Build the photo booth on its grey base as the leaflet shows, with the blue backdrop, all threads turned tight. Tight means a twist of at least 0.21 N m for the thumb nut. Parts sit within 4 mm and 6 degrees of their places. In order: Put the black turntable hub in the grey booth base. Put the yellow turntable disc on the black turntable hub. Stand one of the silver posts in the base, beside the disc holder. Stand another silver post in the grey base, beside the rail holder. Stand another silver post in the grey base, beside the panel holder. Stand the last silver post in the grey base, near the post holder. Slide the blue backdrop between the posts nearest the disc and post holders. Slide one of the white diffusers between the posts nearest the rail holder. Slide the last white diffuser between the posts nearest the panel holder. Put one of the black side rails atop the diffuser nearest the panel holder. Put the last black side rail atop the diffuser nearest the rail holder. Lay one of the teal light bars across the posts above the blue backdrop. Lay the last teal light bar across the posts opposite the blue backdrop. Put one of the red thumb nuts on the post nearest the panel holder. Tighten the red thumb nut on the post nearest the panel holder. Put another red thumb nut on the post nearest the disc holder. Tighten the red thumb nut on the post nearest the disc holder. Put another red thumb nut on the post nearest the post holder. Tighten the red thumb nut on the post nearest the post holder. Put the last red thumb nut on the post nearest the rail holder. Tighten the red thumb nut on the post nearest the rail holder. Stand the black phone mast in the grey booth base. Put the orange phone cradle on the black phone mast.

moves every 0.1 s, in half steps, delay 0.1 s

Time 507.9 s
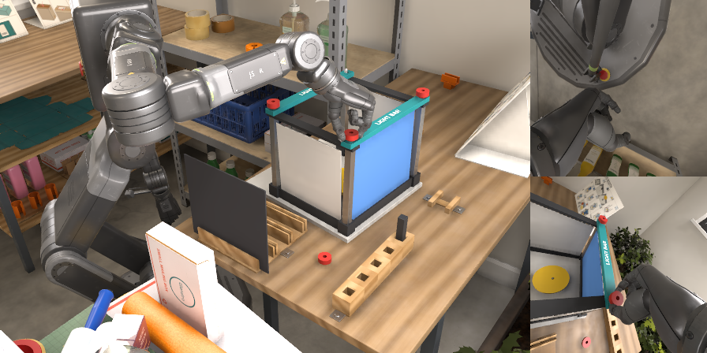C534 R537640494503600500598497520011t514527624i516564625m507543567r490540559l479540554e446597447 L396810656490568573471428563027t515483624i515424626m507456574r490460566l479461559e384684649

R502498502500512500500m500500497l500501498
R502498502500524500500m500501498r499501499
R501498504500532500500
R501498504500534500500
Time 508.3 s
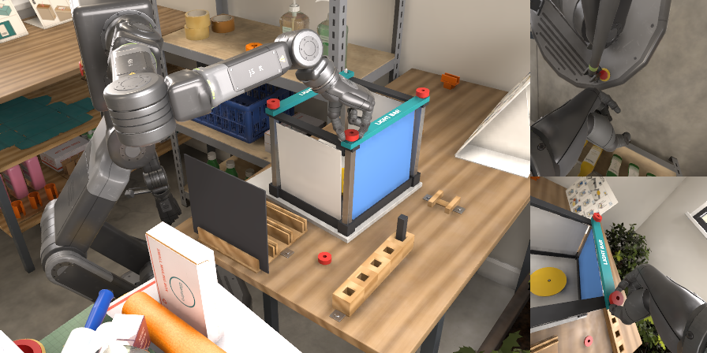C534 R537640494503600500599497510011t514528624i516564625m507544564r490541557l478541552e447597447 L396810656490568573471428563027t515483624i515424626m507456574r490460566l479461559e384684649

R501498504500536500500t507537484m500501499r500501499
R502498502500536500500
R502498502500536500500
R501498504500534500500
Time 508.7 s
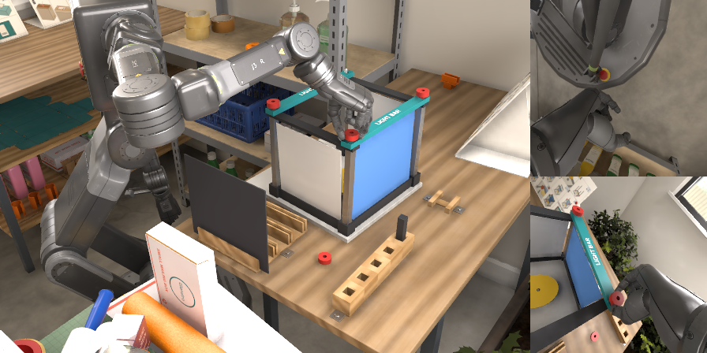C534 R537640494503600500599497486012t512528624i516564625m507545563r490542556l478541551e450599448 L396810656490568573471428563027t515483624i515424626m507456574r490460566l479461559e384684649

R501498504500534502500
R502498502500534502500t509537484r500501499
R502498502498536500500
R501498504498536500500
